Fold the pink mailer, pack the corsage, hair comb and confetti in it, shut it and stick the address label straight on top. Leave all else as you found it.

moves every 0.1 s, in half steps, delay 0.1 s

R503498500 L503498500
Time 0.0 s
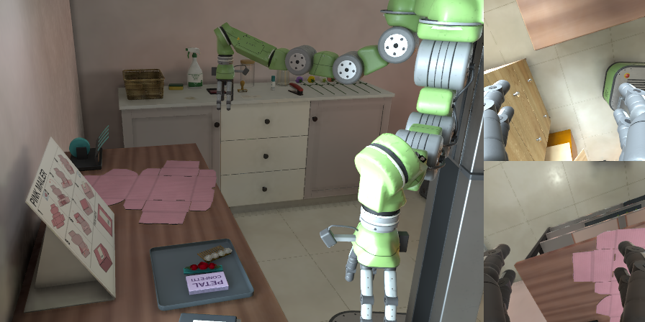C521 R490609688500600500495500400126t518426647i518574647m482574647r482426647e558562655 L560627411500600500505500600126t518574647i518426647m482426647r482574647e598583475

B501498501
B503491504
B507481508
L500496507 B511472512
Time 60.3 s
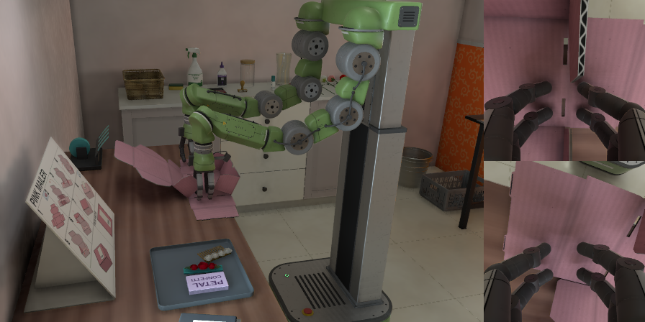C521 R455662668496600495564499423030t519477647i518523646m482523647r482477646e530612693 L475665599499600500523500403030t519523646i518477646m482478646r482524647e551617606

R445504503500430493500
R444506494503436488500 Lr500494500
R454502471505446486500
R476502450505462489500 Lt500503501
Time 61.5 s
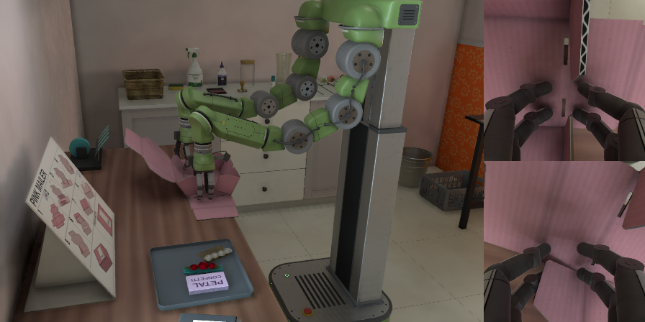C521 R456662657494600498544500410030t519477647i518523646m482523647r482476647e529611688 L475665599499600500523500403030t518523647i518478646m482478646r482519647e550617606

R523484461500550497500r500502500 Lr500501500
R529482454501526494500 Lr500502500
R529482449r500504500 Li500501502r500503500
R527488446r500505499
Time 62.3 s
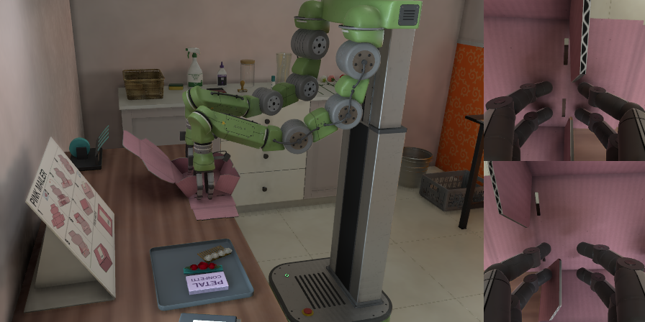C521 R463659637497600498522499402030t519477647i518523646m482523647r482476647e529605679 L475665599500600500523500403030t518523647i518478646m482478646r482522646e550617606

R483516456492500499500
R484516467492500499500r500503499 Li500499502r500502500
R490510483r500502499
Lr500502501
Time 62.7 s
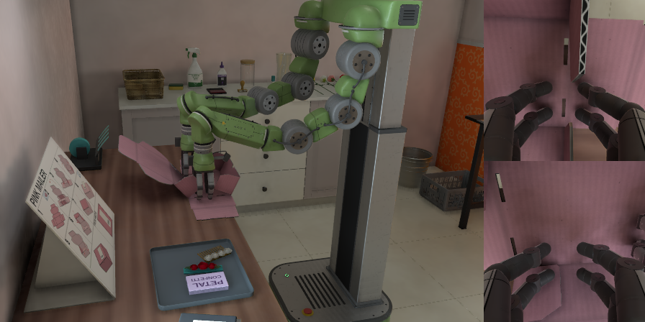C521 R460661630498600493521494402030t519477647i518523646m482523647r482479646e525604676 L475665599500600500523500403030t518523647i518477646m482477646r482523646e550617606

hold
R500500500r500499500 Li500499503
R504494509503500500500
R509488523506500501500r500498500
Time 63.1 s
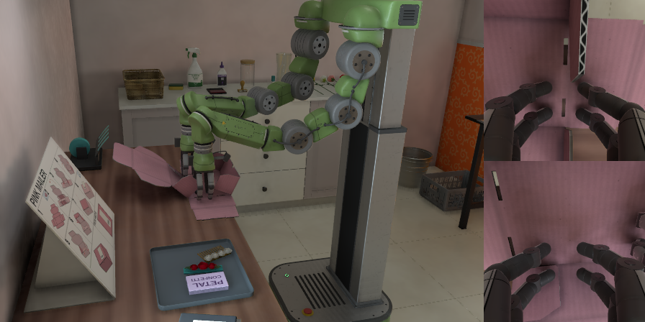C521 R460661631498600494521494402030t519477647i518523646m482523647r482480646e526604676 L475665599499600500523500403030t518523647i518477646m482477646r482523646e551617606

R512484541508500501500
R513482555508500501500r500498501
R503486562506500498500r500498501
R489494560505500494500
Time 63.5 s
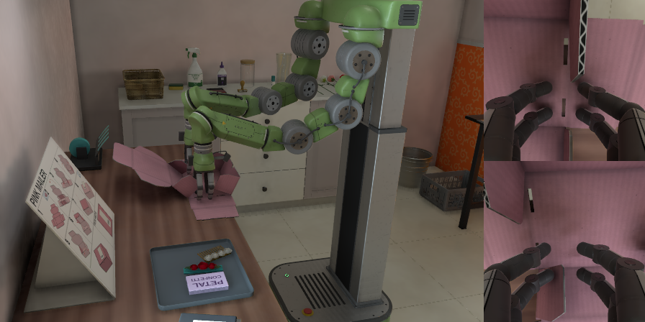C521 R463657642497600498521499402030t519477647i518523646m482523647r482477646e530605681 L475665599499600500523500403030t518523647i518478647m482477646r482523647e550617606

R472498540505500484500 Li500498502
R463498517507500475500
R464496502507500475500
R473498500505500479500
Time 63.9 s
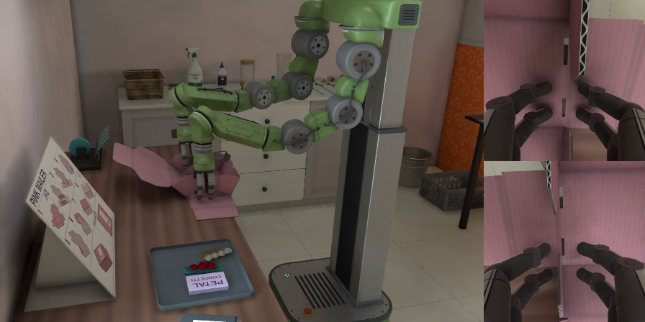C521 R456657647512599502521500402030t519477647i518523646m482523647r482477647e518597680 L475665599499600500523500403030t518523647i518477646m482477646r482523646e551617606

R487498499503500488500 Lr500501501
Li500498503
R500500497
hold
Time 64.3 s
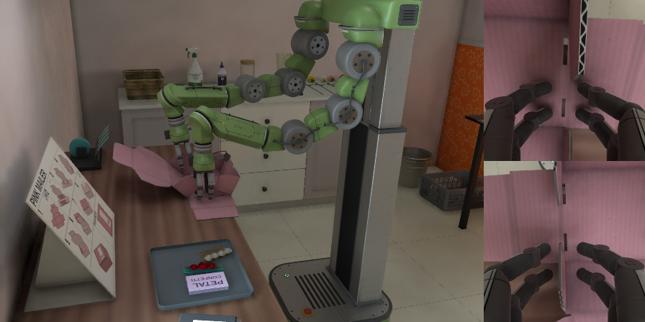C521 R455656648517598504521500402030t519477647i518523646m482523647r482477647e513593678 L475665599499600500523500403030t518523647i518477646m482477646r482523647e551617606

Rt500503500i500498500m500497500r500502500
Rt500506500i500496500m500494500r500505500
Ri500496500 Li500497503
Rt500506500i500496500m500494500r500505500
Rt500506500i500496500m500494500r500505500
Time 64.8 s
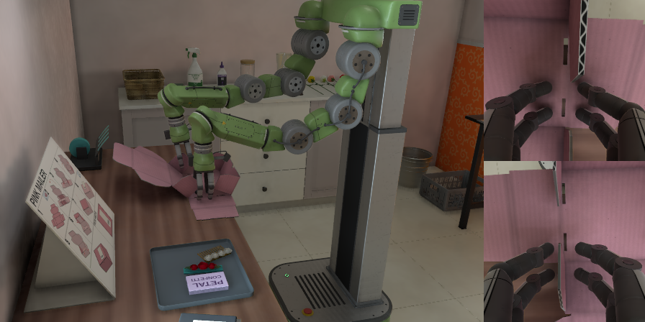C521 R455657647517598504521500402022t519482647i518520646m482518647r482481647e513593678 L475665599499600500523500403030t518523647i518477646m482477646r482523647e551617606

Rt500505500i500496500m500494500r500505500
Rt500506500i500496500m500494500r500505500
Rt500506500i500496500m500494500r500505500
Rt500506500i500496501m500494500r500505500 Lr500502501
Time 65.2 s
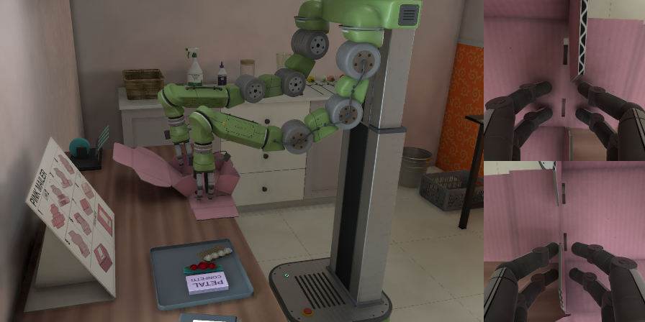C521 R455657647517598504521500402011t519489647i518515646m482512647r482486647e513593678 L475665599499600500523500403030t518523647i518477646m482477646r482523647e551617606

Rt500506500i500496501m500494500r500505500
Ri500495500m500495500r500505500
R503504500t500500499i500494500m500499499r500506500 Li500496503
R506508501i500494499
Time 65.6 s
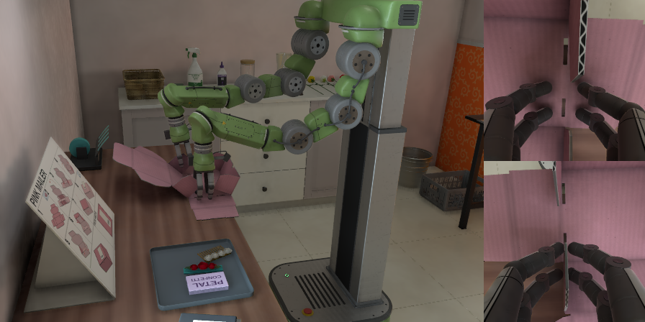C521 R455656647517598504521500402002t519494647i518512647m482508648r482491647e513593678 L475665599499600500523500403030t518523647i518477646m482477646r482523647e551617606

R511512502500498500500t500505498i500496498m500493497r500504498
R516516501500498503500t500511496i500490495m500486495r500510495
R518522501499500506500t500516494i500484492m500479491r500517491
R520526503499500508500t500516492i500480489m500478489r500519490
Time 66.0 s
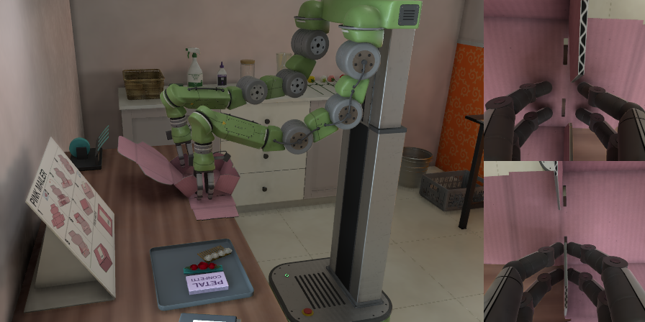C521 R457658648515599503522500402000t519494647i518509647m482507647r482493646e516595679 L475665599499600500523500403030t518523647i518477646m482477646r482523647e551617606

R518530504500500510500t500514493
R518534504498500511500m500479490
R518540504498500511500i500480490m500479490
R516546505499500508500
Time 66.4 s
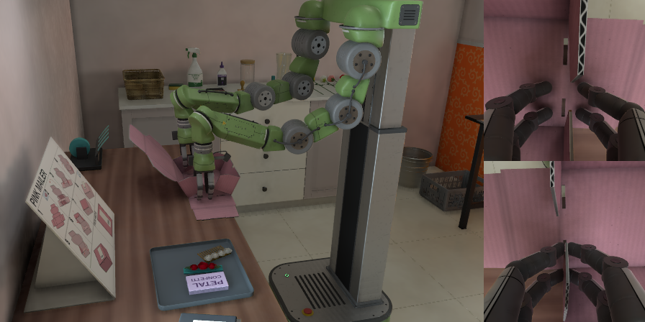C521 R459660648503600500522500402000t519496647i518509647m482506645r482493645e526604683 L475665599499600500523500403030t518523647i518477647m482477646r482523647e550617606

R516548505500500503500
R515552507
R511550505 Li500495502
Lt500503501
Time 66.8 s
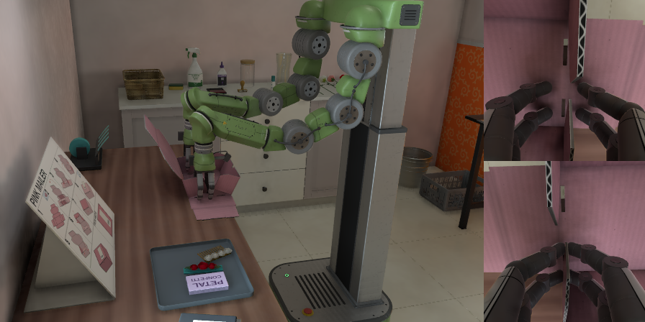C521 R460662648495600498522499402000t519496647i518509647m482506644r482494643e531608685 L475665599499600500523500403029t518523647i518477647m482477646r482523647e550617606

hold
Lr500503501
R506540505505500489500i500481490m500481493r500517495
R505530504502500499500t500511494i500484492m500483495r500514497 Lt501504502i500496503
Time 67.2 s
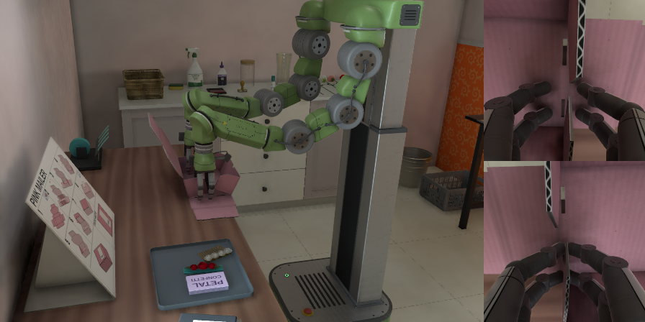C521 R461662648494600498522499402000t519496647i518509647m482506644r482494642e531609685 L475665599499600500523500403030t518522646i518477646m482477646r482522647e551617606

R505518504499500508500t500510495i500485493m500485496r500513498
R507518502498500514500i500486493r500512497 Lt501505502r500504501
R507520502498500514500t500509496i500487494m500486496r500511497
R508526504500500507500i500488495
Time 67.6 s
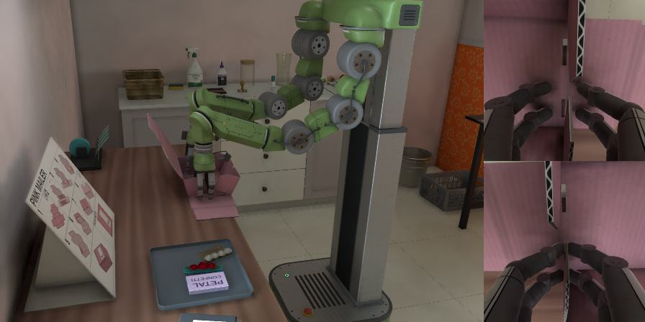C521 R461662649483598496522500402000t519496647i518509647m482507646r482493645e539614688 L475665599499600500522500403029t518522647i518477646m482477646r482523647e551617606

R507530502t500508496m500486495
R506530501i500489495r500510497
R504526502m500487496
hold
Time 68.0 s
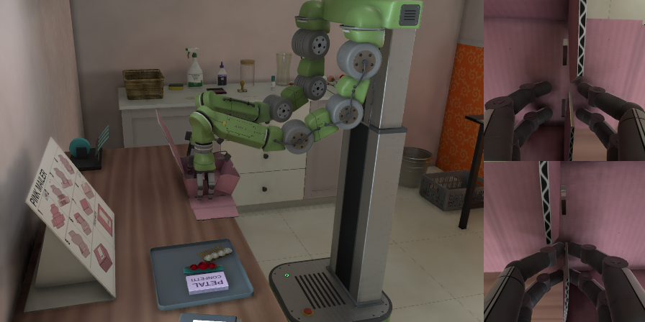C521 R462663649478597495522500402000t519495647i518510647m482506645r482493644e541615689 L475665599499600500522500403029t518523647i518477646m482477646r482523647e550617606

Rm500488496 Li500495503
Ri500489495r500509498 L512536499
L508528501
L507520502
L508506504t501505501
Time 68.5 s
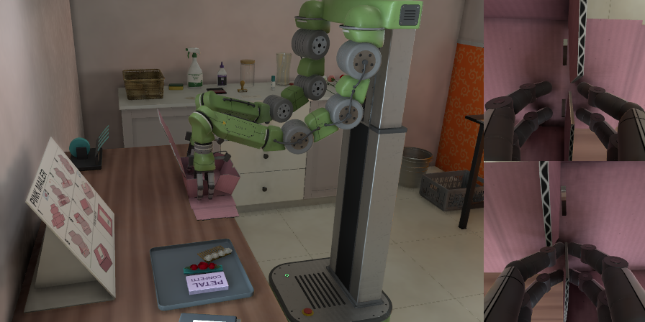C521 R462663649478597495522500402000t519495647i518510647m482506645r482493644e541615689 L475665599500600500522500403030t519523647i518478647m482477646r482523647e550617606

L510492507500502500500
L520482507t500502500r500501500
L528476507t499497499i500499499r500498499
L528478504t499496499i500503498
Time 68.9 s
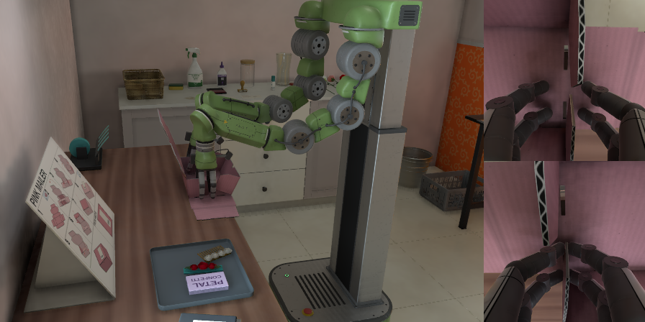C521 R462663649479598495522500402000t519495647i518510647m482506645r482493645e541615689 L478663600500600500522500402039t519528648i518473649m482477646r482526647e554617607

L522484503
L513492501t500498500i500503499
Li500502499r500499500
L500502500
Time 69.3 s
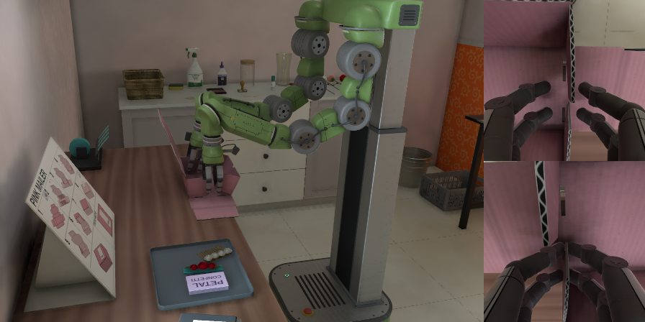C521 R462663649479598495522500402000t519495647i518510647m482506645r482493645e541615689 L482660601499600500522500402032t518524647i518476647m482477646r482524646e557617607

Lt500497499i500503499m500501500r500498500
Lt500494499i500505500m500504500r500495500
hold
Lt500496500i500504500m500504500r500495500
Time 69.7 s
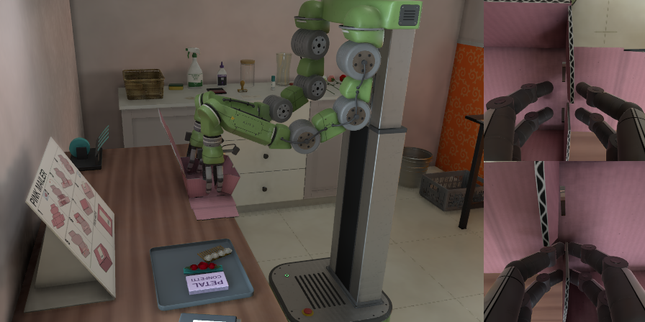C521 R462663649479598495522500402000t519495647i518510647m482506645r482493645e541615689 L482660601500600500522500402024t518520646i518480646m482479646r482521646e556617607

Lt500496500i500505500m500504500r500495500
Lt500496500i500505500m500504500r500495500
Lt500496500i500505500m500504500r500495500
Lt500496500i500505500m500504500r500495500
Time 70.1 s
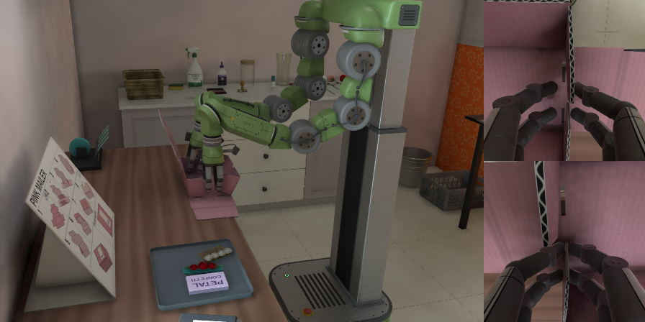C521 R462663649479598495522500402000t519495647i518510647m482506645r482493645e541615689 L482660601500600500522500402014t518515646i518485647m482484646r482516647e556617607

Lt500496500i500505500m500504500r500495500
Lt500496500i500505500m500504500r500495500
Lt500496500i500505500m500504500r500495500
Lt500496500i500505500m500504500r500495500
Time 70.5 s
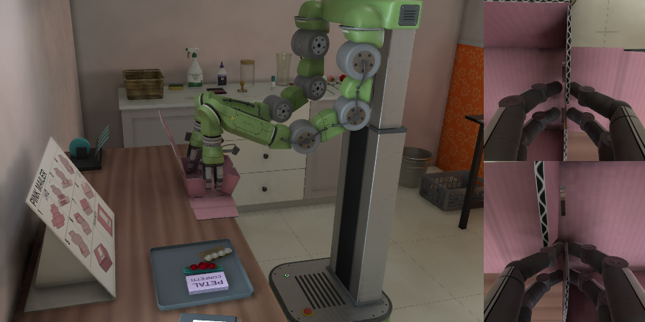C521 R462663649479598495522500402000t519495647i518510647m482506645r482493645e541615689 L482660601500600500522500402003t518510646i518491647m482489646r482510647e556617607

Lt500496500i500505500m500504500r500495500
Lt500501500i500501500m500504500r500495500
Lt500499499i500503498m500502499r500497498
Lt500494497i500510495m500508496r500492495
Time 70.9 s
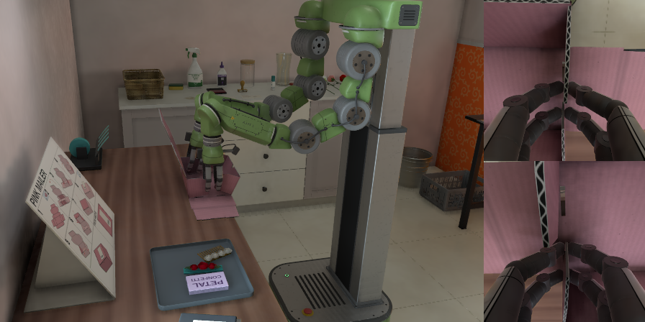C521 R462663649479598495522500402000t519495647i518510647m482506645r482493645e541615689 L482660601500600500522500402001t518510647i518492647m482491647r482507647e556617607

Lt500489495i500515492m500513493r500486492
Lt500487494i500517492m500516492r500484492
Lt500488495m500515493
L497504500
L496510501t500489495
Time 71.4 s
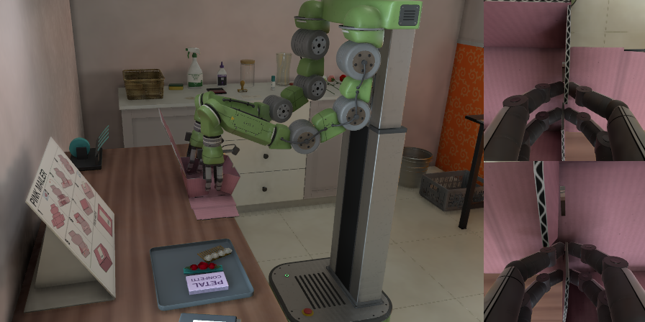C521 R462663649479598495522500402000t519495647i518510647m482506645r482493645e541615689 L482660601500600500522500402000t518507646i518494646m482492646r482506646e556617607

L496516501
L494524499
L494532499
L498538501
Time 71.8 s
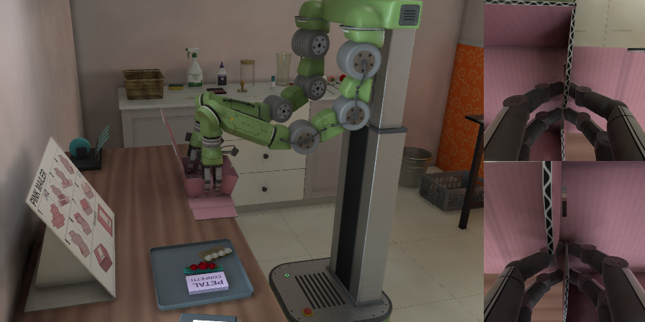C521 R462663649479598495522500402000t519495647i518510647m482506645r482493645e541615689 L481661601499600500522500402000t518507646i518494646m482492645r482505645e556617607

L503542500
L509546499
L512546496
L513548498
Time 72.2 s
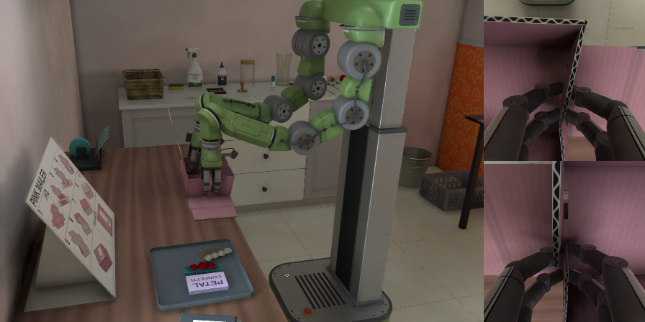C521 R462664649479598495522500403000t519495647i518510647m482506645r482493645e541615689 L480664601497600500521500402000t517506646i518493646m482491645r482504644e557619607

hold
L513546498
hold
hold
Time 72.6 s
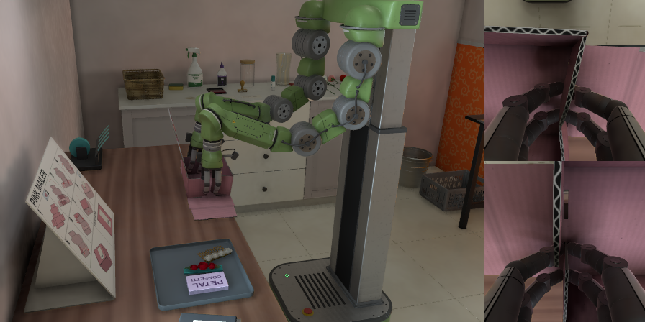C521 R462664649479598495522500403000t519495647i518510647m482506645r482493645e541615689 L481664602496600500522500402000t517506646i518493646m482491644r482504643e557619607

R496508501 L514536495498502501500
R493502500t500506497i500492496m500491497r500508497e489500495 L514530492495502511500
R493500500t500502499i500497499m500497499r500503499e489500495 L514528492496502508500
R494502499t500499500i500501500m500500499r500499500
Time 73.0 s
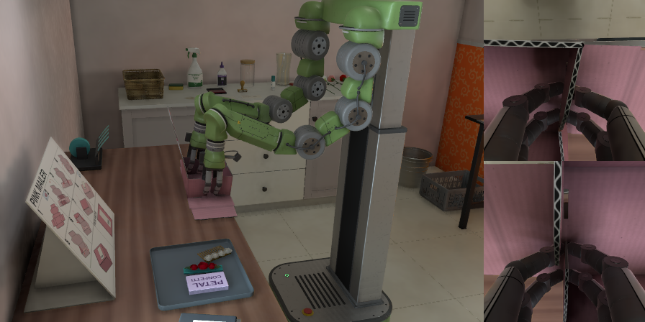C521 R462664649480598496522500403000t519495647i518510647m482507646r482493645e540616689 L481664601487599498521500402000t517507646i518493646m482491645r482504644e562623608

Rt500498500i500501500m500501500r500498500
Rt500498500i500502500m500501500r500498500 L510528497
Rt500498500i500502500m500501500r500497500
Rt500493499i500505499m500505500r500494500
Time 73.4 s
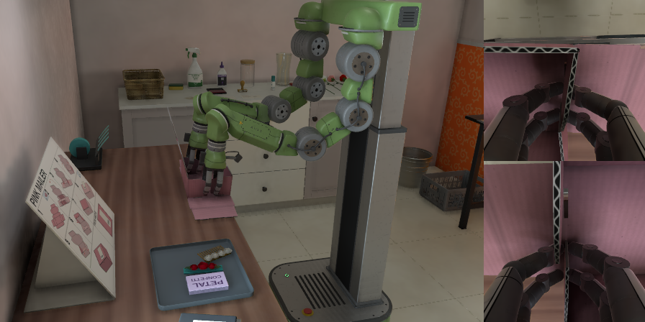C521 R461664649481598496522500402004t519492647i518512648m482510646r482491645e539615688 L481664601487599498520500402000t517507646i518493646m482491645r482504644e562623608

Rt500488499i500509499m500513500r500488501
Rt500486499i500512499m500518500r500486501
Rt500490500i500508500m500511501r500490501
Rm500504501r500496501
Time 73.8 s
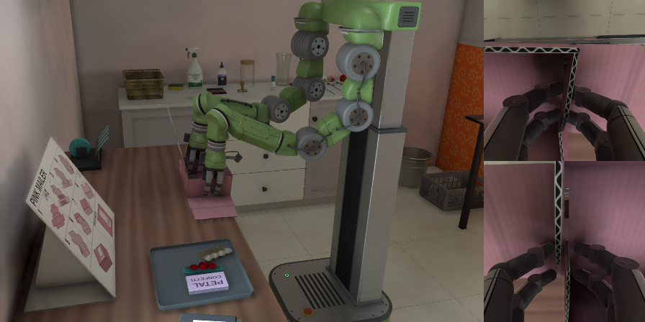C521 R461664649481598496522500402025t519480646i518521647m482522646r482480646e539615688 L481664601487599498520500402000t517507646i518493646m482491645r482504644e562623608

hold
R502496499
R502476499
R504454499500500497500
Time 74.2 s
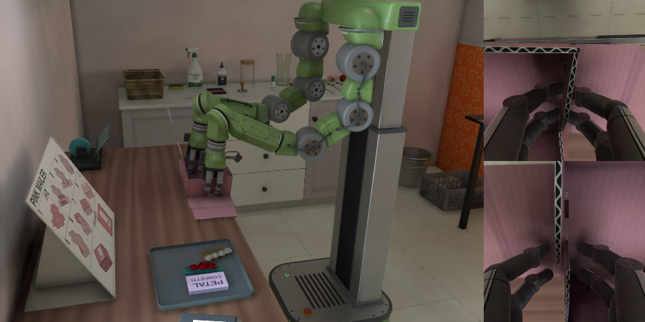C521 R461663649481598496522500402030t519477646i518523647m482523647r482477647e539615688 L481664601487599498520500402000t517507646i518493646m482491645r482504644e562623608

R517432503502502489500
R529422509504502482500
R531430509505502479500
R528448507504502482500
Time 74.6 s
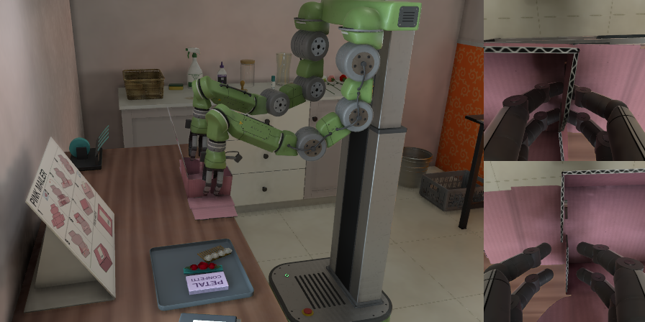C521 R466647651491600498521500402030t519477646i518523647m482523647r482478647e537606687 L481664601487599498520500402000t517507646i518493646m482491645r482504644e562623608

R515470504503502488500
hold
hold
hold
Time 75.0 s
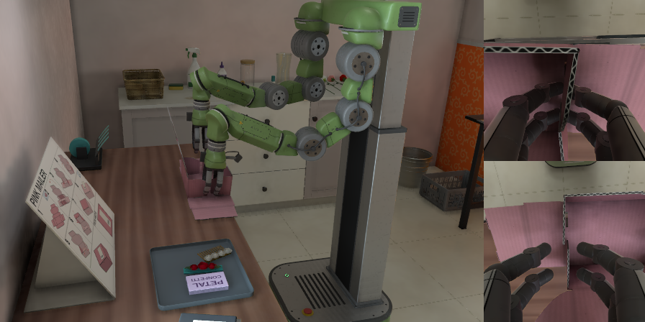C521 R468644651496600499520500402030t519477646i518523647m482523647r482478647e536602687 L481664601487599498520500402000t517507646i518493646m482491645r482504644e562623608

R500500524494498499500t500497500i500503500m500503500r500497500 L513532498498498504500
R499500553487498499500t500493500i500507500m500507500r500492500 L516536498497498512500
R500504584480502497500r500493500 L516534498497498510500
R498512603474506494500
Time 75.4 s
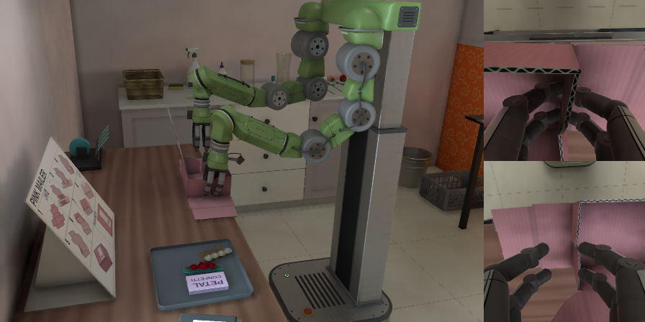C521 R468644661497600491520492402040t519472647i518528647m482528647r482472647e539604694 L481664601479598496521501402000t517507646i518493646m482491645r482504644e568626608

R500530609466510490500 L513534498499500496500
R505542608461514487500e516528560 Le510506500
R508548606459516485500
R510552602461516487500
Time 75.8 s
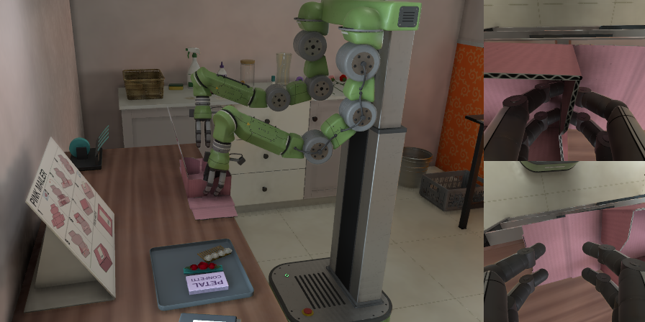C521 R469651684503593464510464407044t519470646i518530647m482530647r482470647e542609706 L481664601478598496521501402000t517507646i518494646m482491645r482504644e568626608

R517562594459514488500
R525570586456510490500
R530584568454506491500
R530594545455504493500
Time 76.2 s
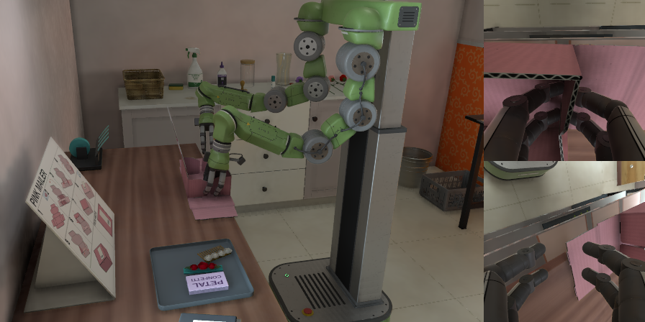C521 R474666701507576435499435424044t519470646i518530647m482530647r482470647e542613716 L481664601478598496521501402000t517507646i518494646m482491645r482504644e568626608

R526600506460504497500
R522592469468504496500
R518564447480502497500
R514534445
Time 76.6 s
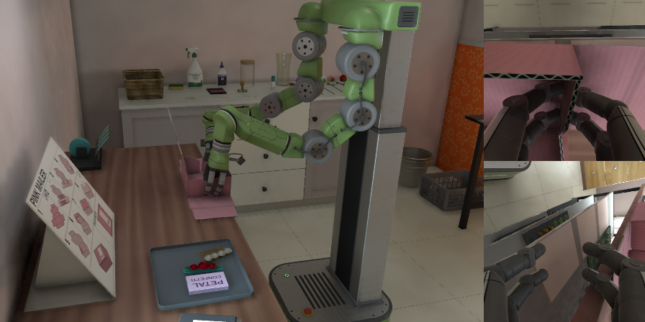C521 R478682699507558419495419442044t519470646i518530647m482530647r482470647e540619720 L481664601478598496521501402000t517507646i518494646m482491645r482504644e568626608

R508512464
R504502485
R500498497
hold
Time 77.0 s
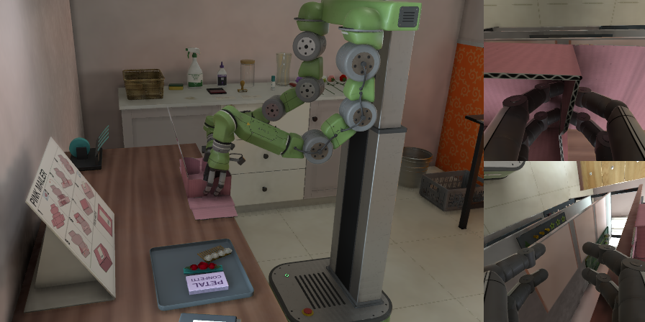C521 R479685693507557418495418443044t519470646i518530647m482530647r482470647e542622718 L481664601478598496521501402000t517507646i518494646m482491645r482504644e568626608

hold
R500500497500500500500
R500492497
R500478497498498501500
R499462496500496503500
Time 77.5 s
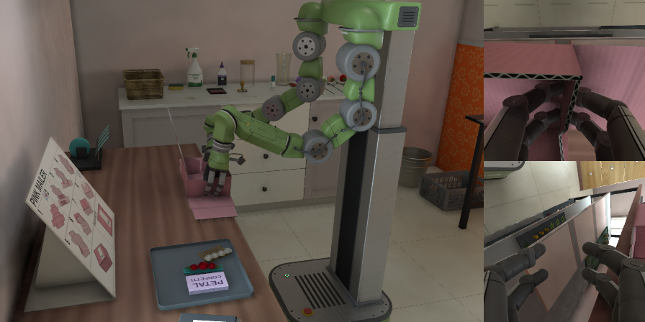C521 R479683693507557418496418443044t519470646i518530647m482530647r482470647e542621718 L481664601478598496521501402000t517507646i518494646m482491645r482504644e568626608

R498448494501496504500
R500438493499494506500
R500436490499492506500
R499438486499490508500
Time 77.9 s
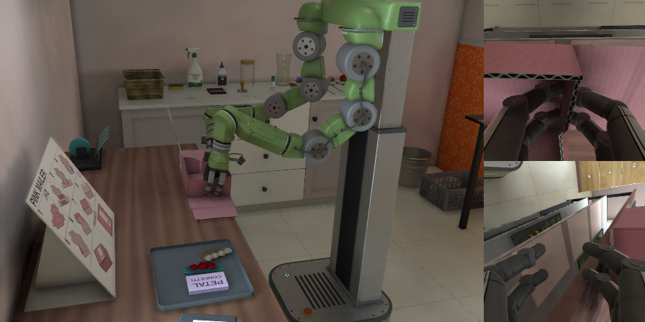C521 R479673692508557418500418443044t519470646i518530647m482530647r482470647e544619717 L481664601478598496521501402000t517507646i518494646m482491645r482504644e568626608

R499440478500488510500
R500442473498486511500
R499444468498486514500
R501448464498484514500
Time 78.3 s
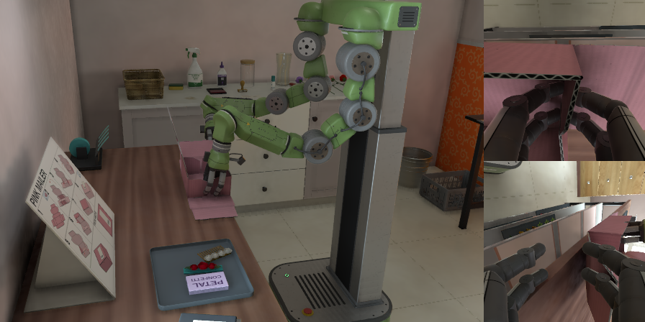C521 R479660688511557419511418444044t519470646i518530647m482529647r482470647e545614715 L481664601478598496521501402000t517507646i518494646m482491645r482504644e568626608

R501452457498484514500
R499456451501484514500m500502500
R498462447501484514500
R493466446503486515500
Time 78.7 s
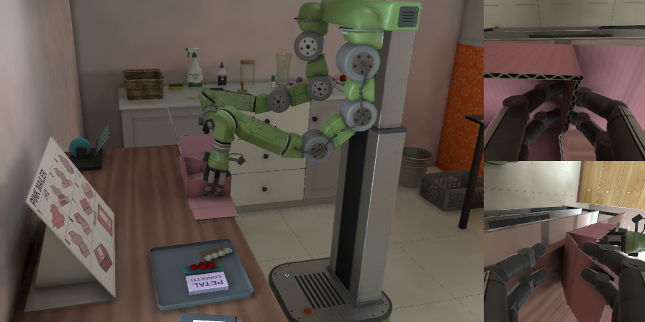C521 R479650678514559420528421446044t519470646i518530647m482529647r482470647e546611712 L481664601478598496521501402000t517507646i518494646m482491645r482504644e568626608

R481472447508490511500
R468480449512494506500
R457488455514500502500
R452492458516508501500
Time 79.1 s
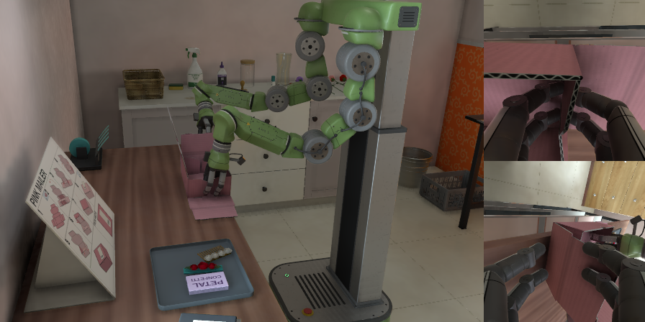C521 R473645668515566426535427442044t519470646i518530647m482530646r482470647e540609709 L481664601478598496521501402000t517507646i518494646m482491645r482504644e568626608

R451494459517514500500m500502500
R454496457516520498500
R455498456513524498500
R467502452507528500500e501518482 Le508506501
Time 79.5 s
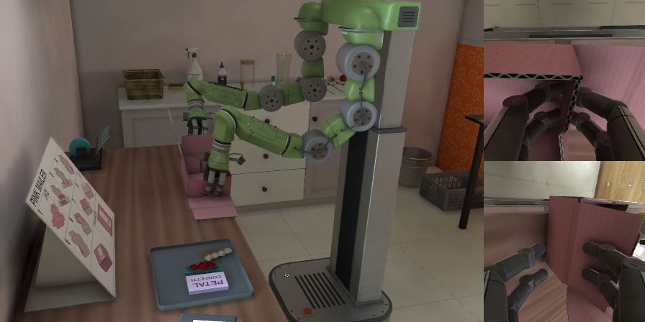C521 R463645660507573432526433430044t519470646i518530647m482530646r482470647e535608705 L481664601478598496521501402000t517507646i518494646m482491645r482504644e568626608

R484508445501530504500
R498510447496526508500m500499500
R504512455494520512500
R504510468497514512500i500508502
